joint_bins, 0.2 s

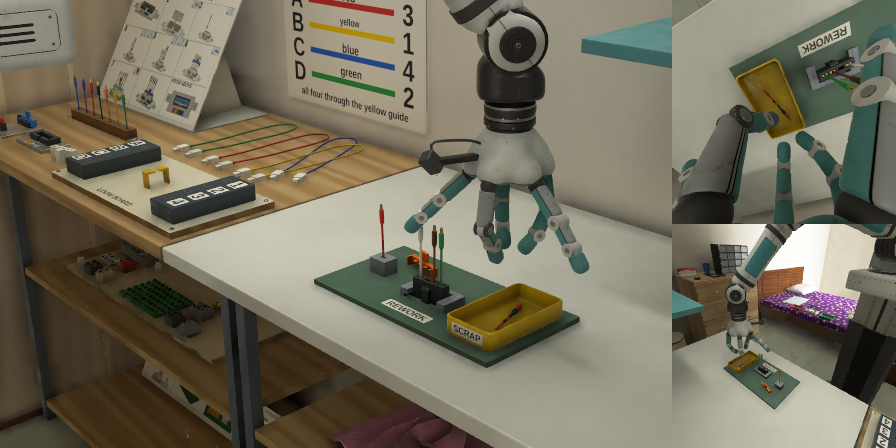R joints 25 65 78 0 37 -52, 618 -256 107, 0 0 -100, 89 45 0, 31, tips 0 -24 147, 112 -36 130, 14 19 147, -14 19 147, -112 -37 129. Torso joints 857. Camera -44 -1204 591, 39 85 -37, 90 -43 -4

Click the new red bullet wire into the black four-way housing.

124 115 144 128 125 156 50 128 128 128 128 128 128 128 128 128 128 128 128 128 128 128 128
